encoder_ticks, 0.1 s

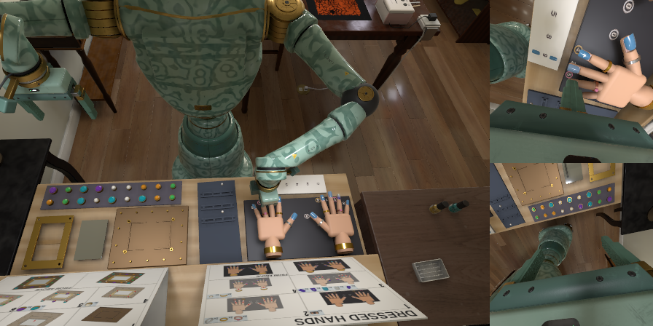R joints 123 68 -86 124 -116 135 -171, 357 -295 1142, -1 1 -100, 1 -100 -1, 110. L joints 87 41 -99 102 104 -90 7, 470 190 852, 0 0 -100, 99 13 0, 0. Torso joints 315. Base. Camera 784 75 1682, -47 7 -88, 5 100 5
3445,2820,1069,3459,727,3589,101,110,3033,2512,917,3205,3235,1022,2131,0,315,0,0,2048

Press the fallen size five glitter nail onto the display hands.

3445,2820,1069,3459,727,3588,101,110,3028,2510,917,3200,3230,1026,2128,0,315,0,0,2048
